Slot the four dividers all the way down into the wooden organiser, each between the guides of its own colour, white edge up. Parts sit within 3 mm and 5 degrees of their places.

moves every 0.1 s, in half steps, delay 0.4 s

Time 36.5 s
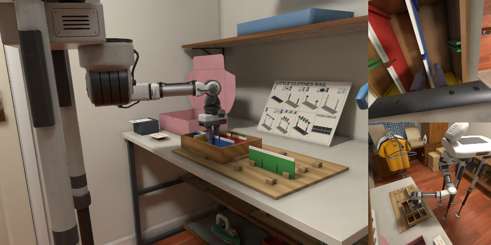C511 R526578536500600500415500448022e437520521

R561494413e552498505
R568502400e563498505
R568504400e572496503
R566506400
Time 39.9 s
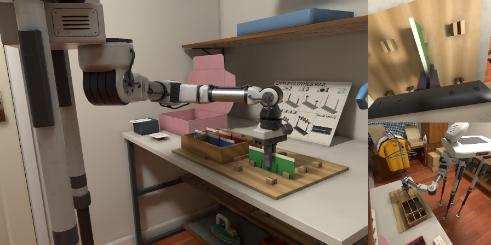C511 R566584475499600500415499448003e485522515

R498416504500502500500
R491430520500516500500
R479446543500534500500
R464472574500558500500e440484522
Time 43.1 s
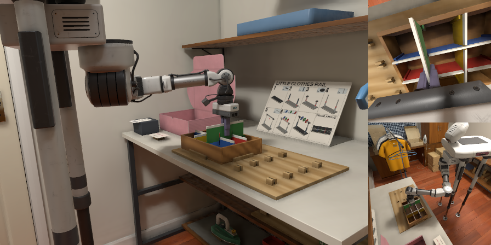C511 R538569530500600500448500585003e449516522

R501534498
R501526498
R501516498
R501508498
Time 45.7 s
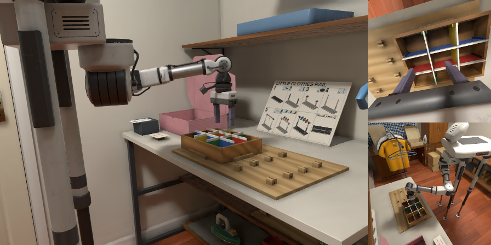C511 R536555528500600501448499585083e446509523

R490494490e488494498
R497498496
hold
hold
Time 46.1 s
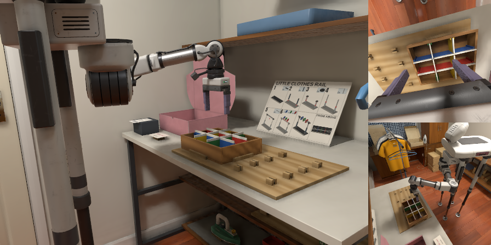C511 R528543521500600501448499585110e439499521

hold
hold
hold
hold
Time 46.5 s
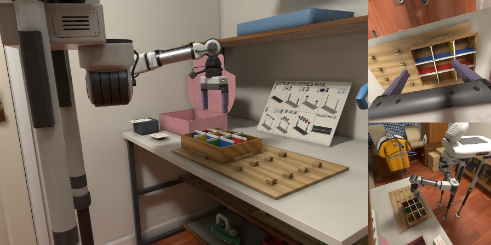C511 R526542519500600501448499585110e437498521

hold
hold
hold
hold
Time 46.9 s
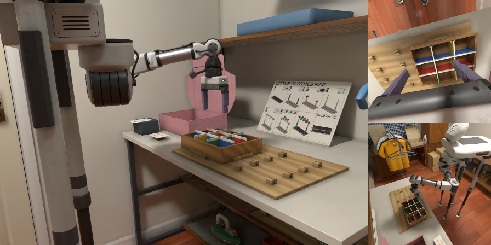C511 R526542519500600501448499585110e437498521

hold
hold
hold
hold
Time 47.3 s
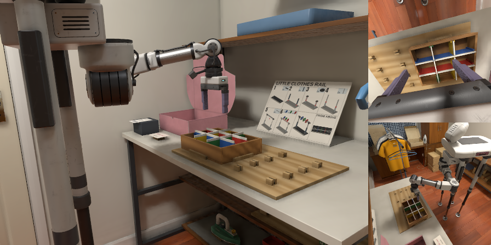C511 R526542519500600501448499585110e437498521

done
